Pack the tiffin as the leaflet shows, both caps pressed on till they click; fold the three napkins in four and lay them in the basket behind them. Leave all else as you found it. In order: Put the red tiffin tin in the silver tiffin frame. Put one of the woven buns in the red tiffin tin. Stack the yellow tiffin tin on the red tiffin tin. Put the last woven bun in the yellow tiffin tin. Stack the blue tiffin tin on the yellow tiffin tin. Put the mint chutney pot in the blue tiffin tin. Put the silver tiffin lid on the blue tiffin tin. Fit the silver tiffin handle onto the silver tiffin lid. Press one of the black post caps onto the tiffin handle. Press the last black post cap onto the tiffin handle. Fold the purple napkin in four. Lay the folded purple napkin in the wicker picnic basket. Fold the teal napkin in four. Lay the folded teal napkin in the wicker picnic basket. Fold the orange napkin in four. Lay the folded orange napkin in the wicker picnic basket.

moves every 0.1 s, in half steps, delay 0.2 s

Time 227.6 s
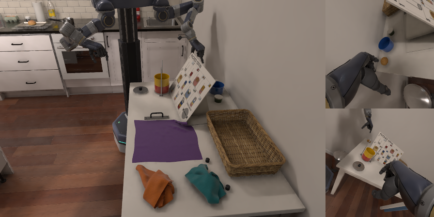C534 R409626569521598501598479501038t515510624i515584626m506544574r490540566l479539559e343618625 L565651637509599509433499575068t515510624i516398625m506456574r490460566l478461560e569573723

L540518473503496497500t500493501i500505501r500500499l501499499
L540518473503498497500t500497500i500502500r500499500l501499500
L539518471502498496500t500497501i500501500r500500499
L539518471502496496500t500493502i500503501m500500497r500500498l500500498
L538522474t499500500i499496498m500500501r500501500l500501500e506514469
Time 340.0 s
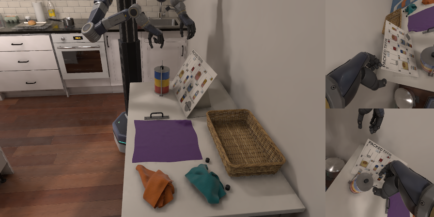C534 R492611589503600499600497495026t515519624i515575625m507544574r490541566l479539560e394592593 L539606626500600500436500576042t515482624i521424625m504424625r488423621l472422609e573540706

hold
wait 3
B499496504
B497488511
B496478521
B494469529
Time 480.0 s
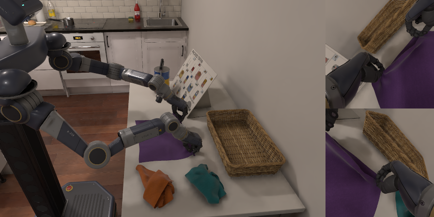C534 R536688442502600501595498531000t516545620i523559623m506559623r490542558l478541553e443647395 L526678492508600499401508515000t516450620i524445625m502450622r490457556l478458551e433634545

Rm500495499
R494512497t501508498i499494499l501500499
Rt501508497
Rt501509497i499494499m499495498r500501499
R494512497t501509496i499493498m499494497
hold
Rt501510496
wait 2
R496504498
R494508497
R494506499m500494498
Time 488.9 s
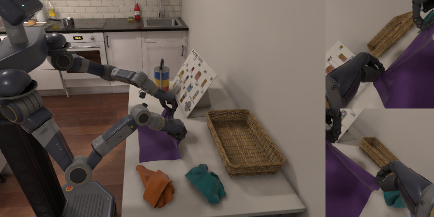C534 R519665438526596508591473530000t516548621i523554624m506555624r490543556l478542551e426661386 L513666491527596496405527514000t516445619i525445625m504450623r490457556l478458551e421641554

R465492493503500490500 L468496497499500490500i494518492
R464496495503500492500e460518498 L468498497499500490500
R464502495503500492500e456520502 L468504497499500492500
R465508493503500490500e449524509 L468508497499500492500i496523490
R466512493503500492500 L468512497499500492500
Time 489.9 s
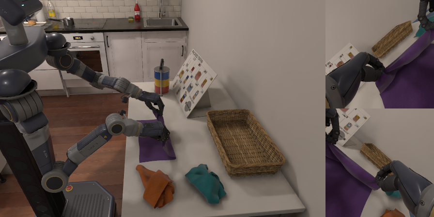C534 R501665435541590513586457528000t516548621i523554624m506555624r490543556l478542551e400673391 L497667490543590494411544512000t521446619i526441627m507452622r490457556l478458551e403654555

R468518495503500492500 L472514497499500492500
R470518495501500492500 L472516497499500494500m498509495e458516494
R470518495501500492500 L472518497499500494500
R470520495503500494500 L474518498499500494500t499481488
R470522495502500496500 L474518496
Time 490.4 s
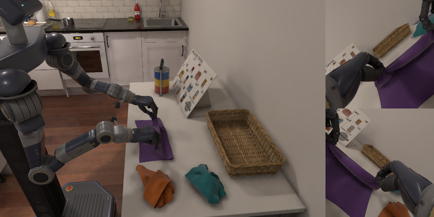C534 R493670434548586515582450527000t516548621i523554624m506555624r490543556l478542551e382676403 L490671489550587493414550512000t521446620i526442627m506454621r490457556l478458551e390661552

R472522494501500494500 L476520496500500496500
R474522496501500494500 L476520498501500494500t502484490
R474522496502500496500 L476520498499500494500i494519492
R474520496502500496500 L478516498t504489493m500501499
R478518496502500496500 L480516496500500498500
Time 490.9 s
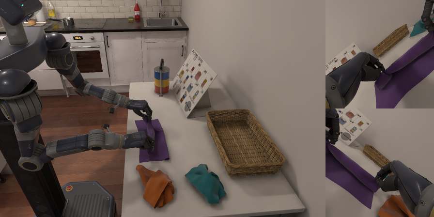C534 R486676433552583517579445526000t516548621i523554624m506555624r490543556l478542551e367673416 L484677488554584492417555512000t515439616i524450624m505460618r490457556l478458551e379664550

R484512497 L486510497500502496500
R490506497500500498500 L492506499
R496502500 L494502499500500500500
R498502500
hold
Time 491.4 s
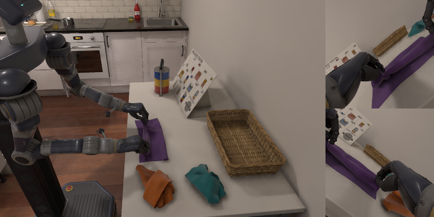C534 R482679432555582518578442525000t516548621i523554624m506555624r490543556l478542551e359670420 L480680488557582492419558512000t516439616i524450624m505459618r490457556l478458551e373664550

hold
R500496498 L500496500
R504492500 L504494500
R508488501500500502500 L508490501502500502500
R514486501500500504500 L512486501
R518482500498500504500 L516482501500500504500
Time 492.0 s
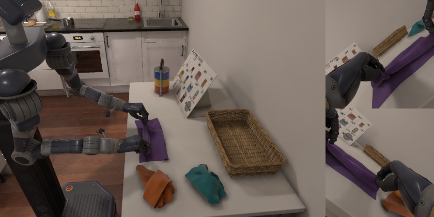C534 R482679432555582518578442525000t516548621i523554624m506555624r490543556l478542551e360670420 L480680488557582492419557512000t516439616i524450624m505459618r490457556l478458551e373664550

R520478500498500504500 L518480500500500504500
R520476500500500504500 L518478500502500504500
R520478500499500506500 L518478502502500504500
R520478502497500506500 L516478501502500504500
R520476502498502504500 L516478501
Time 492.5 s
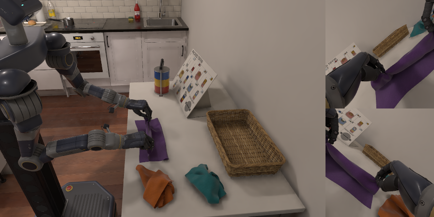C534 R487674433552584517580446526000t516548621i523555624m506555624r490543556l478542551e369673414 L485675488553584492417554512000t516439616i524450624m505459618r490457556l478458551e381664550

R518476502500502504500 L518476502500500502500
R518476502500500504500 L518476502500500504500
R518476502498498504500 L516476501501500506500
R518474502497500506500 L516476501501500506500
R518474502499500506500e563490447 L516476499501500506500
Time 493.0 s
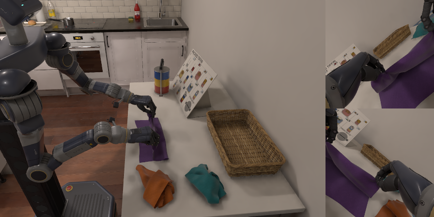C534 R493668433548587515583450526000t516548621i523555624m506555624r490543556l478542551e382676403 L490670489550586493415551512000t516439616i524450624m505459618r490457556l478458551e390661552

R516474501499500506500e561488451 L516476499501500506500
R516474499497500506500e558484461 L514476501501500506500
R516474501497500506500 L514476501501500506500
R516474501497500506500 L516476501500500504500
R516474501499500506500 L516476501499500506500
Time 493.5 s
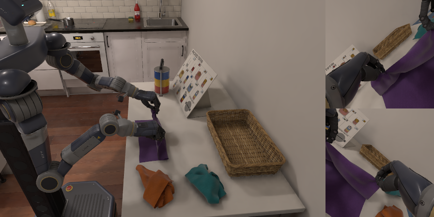C534 R498662434543589514585455527000t516548621i523555624m506555624r490543556l478542551e398673390 L494664489544589494412545513000t516439616i524450624m505459618r490457556l478458551e401655554

R516472501499500506500 L514476501501500506500
R516472501497500506500 L514474501501500506500
R516474501497500506500 L516474501501500506500
R516474501497500506500 L516476501501500506500
R514476501498500504500 L512478501
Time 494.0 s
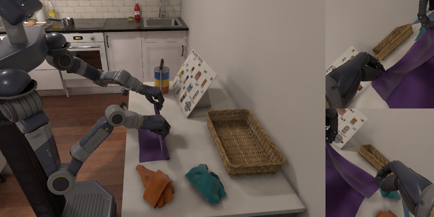C534 R503655434537592512588461528000t516548621i523555624m506555624r490543556l478542551e412667384 L499657490539592494409539513000t516439616i524450624m505459618r490457556l478458551e411649555

R512480501500500504500 L510480501500500504500
R508486501 L506486501
R504490500500500502500 L504490500500500502500
hold
hold
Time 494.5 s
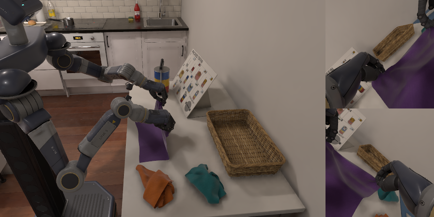C534 R507650434533594511589465528000t516548621i523555624m506555624r490543556l478542551e422662382 L503652490535594495407535514000t516439616i524450624m505459618r490457556l478458551e417643556

hold
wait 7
R498496500 L498496500
R498486500e504486496 L498488500e502488498
R498474500e502474498 L498474500e502476498
R496464500e500464500 L496462500e502464498
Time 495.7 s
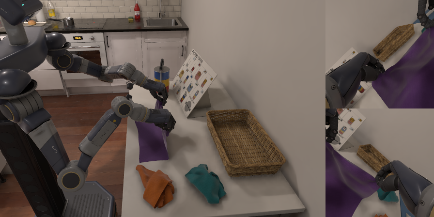C534 R507649434533594511590466528000t516548621i523555624m506555624r490543556l478542551e423661382 L503652490534594495407535514000t516439616i524450624m505459618r490457556l478458551e418643556

R496456500e504458500 L496454500e504458498
R498448500e508454499 L498448502e506454499
R498452500e506454499 L498454500e504456498
R498456500e504456500 L498456500e504456498
R498460500e500460500 L498460500e502460498
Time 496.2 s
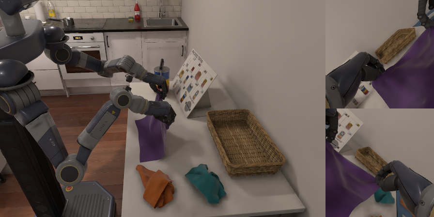C534 R507639434533594511590466528000t516548621i523555624m506555624r490543556l478542551e424651381 L503641490534594495407535514000t516439616i524450624m505459618r490457556l478458551e418633556

R498460500e502460500 L498460500e502460498
R498462500e500460500 L496464500e500462498
R498460500e500460500 L498460500e502460498
R498458500e502460500 L498458500e502458498
R498458500e502460500 L498458500e502458498
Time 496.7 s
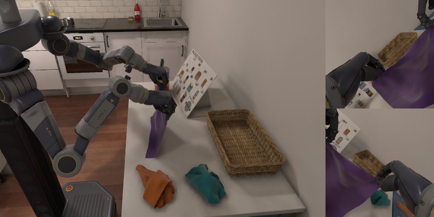C534 R507627435533594511590466528000t516548621i523555624m506555624r490543556l478542551e424640381 L503630490534594495407534514000t516439616i524450624m505459618r490457556l478458551e418622556

R496460500e500460500 L496462500e500460498
R496460500e500460500 L496462500e500460498
R498458500e502460500 L498458500e502460498
R498460500e502460502 L498460500e502460498
R498464500e498462502 L498462500e502460498
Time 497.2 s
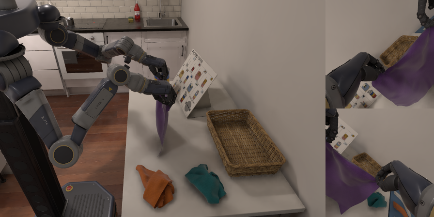C534 R507617435533594511590466528000t516548621i523555624m506555624r490543556l478542551e424629381 L503619490534594495407534514000t516439616i524450624m505459618r490457556l478458551e418611556

R498470500e494464501 L498470500e498464498
R498480498e494474501 L498480500e498476498
hold
hold
R498498500
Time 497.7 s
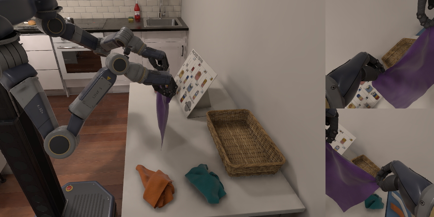C534 R507608434533594511590466528000t516548621i523555624m506555624r490543556l478542551e423620382 L503611490534594495407535514000t516439616i524450624m505459618r490457556l478458551e418602555

hold
hold
hold
hold
hold
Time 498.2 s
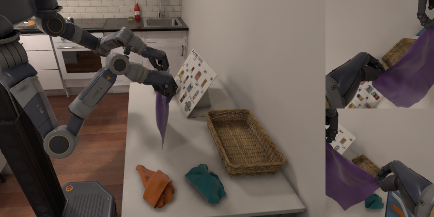C534 R507608434533594511590466528000t516548621i523555624m506555624r490543556l478542551e423620382 L503611490534594495407535514000t516439616i524450624m505459618r490457556l478458551e418602556

R500498500 L500498500
R504498500 L504498500
R510498501 L510498501
R516500501 L516498501
R522498502500498498500 L520496502500500498500
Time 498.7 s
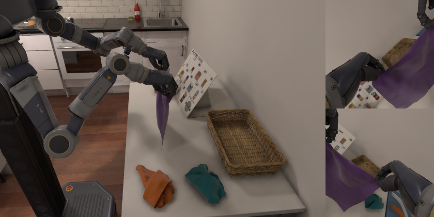C534 R508608434533594511590466528000t516548621i523555624m506555624r490543556l478542551e423620382 L503611490534594495407535514000t516439616i524450624m505459618r490457556l478458551e418602555

R524498502 L524498502
R524498502500500498500 L524498502500498498500
R524498502 L524496502
R524498502500500498500 L524496502500500498500
R524498502 L524498502
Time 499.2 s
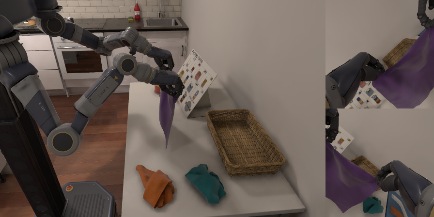C534 R514608435533594511589465529000t516548621i523555624m506555624r490543556l478542551e427617382 L510610491535594495407535513000t516439616i524450624m505459618r490457556l478458551e421600554

R524498502500500498500 L522498502500500498500
R524496502 L524496504e512486497
R524498502500500498500 L524496502e514486497
R524498502 L524498502500500498500e512490495
R522498502500500498500 L520498502
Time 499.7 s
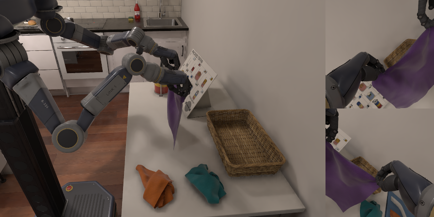C534 R522608436534593511589464529000t516548621i523555624m506555624r490543556l478542551e431614382 L517610491536593495408536513000t516439616i524450624m505459618r490457556l478458551e424598553

R518498502 L518496502
R512498501500500498500 L512498501498500498500
R506498501 L506498501
hold
hold
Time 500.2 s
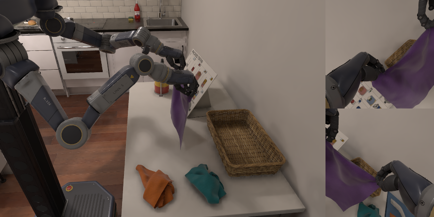C534 R528608436535593511588463529000t516548621i523555624m506555624r490543556l478542551e434612383 L523610492537593495408537513000t516439616i524450624m505459618r490457556l478458551e426596551

hold
hold
hold
hold
hold
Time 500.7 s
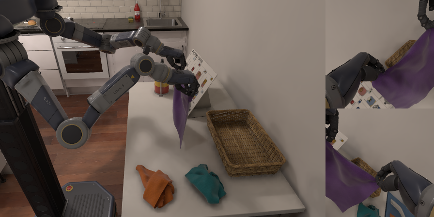C534 R528608436535593511588463529000t516548621i523555624m506555624r490543556l478542551e434612383 L524610492537593495408538513000t516439616i524450624m505459618r490457556l478458551e426596551

hold
hold
hold
hold
hold
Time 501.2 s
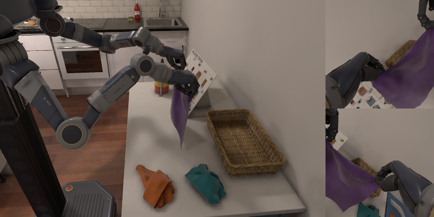C534 R528608436535593511588463529000t516548621i523555624m506555624r490543556l478542551e434612383 L524610492537593495408538513000t516439616i524450624m505459618r490457556l478458551e426596551

hold
hold
hold
hold
hold
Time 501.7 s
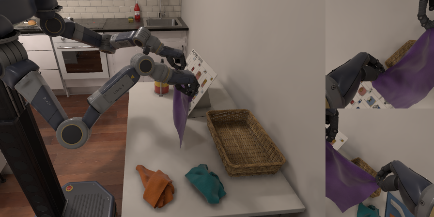C534 R528608436535593511588463529000t516548621i523555624m506555624r490543556l478542551e434612383 L524610492537593495408538513000t516439616i524450624m505459618r490457556l478458551e426596551

hold
hold
hold
hold
hold
hold
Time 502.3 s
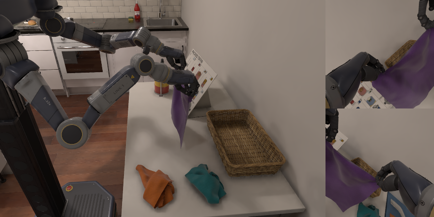C534 R528608436535593511588463529000t516548621i523555624m506555624r490543556l478542551e434612383 L524610492537593495408538513000t516439616i524450624m505459618r490457556l478458551e426596551

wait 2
R498498500
R500500500 L498500500
R502502500 L502504500
R508506503 L506512501
R512510503 L508518501
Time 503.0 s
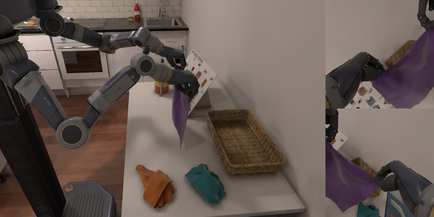C534 R529608436535593511588463529000t516548621i523555624m506555624r490543556l478542551e434612383 L524610492537593495408538513000t516439616i524450624m505459618r490457556l478458551e426596551

R516514501 L510522501
R520516502502500498500 L512526499
R520518502 L512526499
R518518504 L512524501
R510518503 L512524501
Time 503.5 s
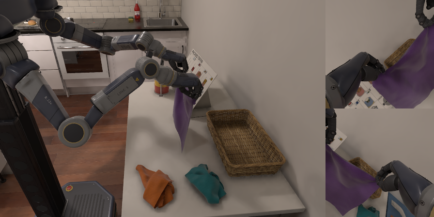C534 R533611437536593511588463529000t516548621i523555624m506555624r490543556l478542551e435612384 L527615492537593495408537513000t516439616i524450624m505459618r490457556l478458551e426598550

R502522502 L512526501e507498493
R490522499 L512526501
R480520498 L510526501
R476516496 L498528500
R476516498e483514492 L488526499
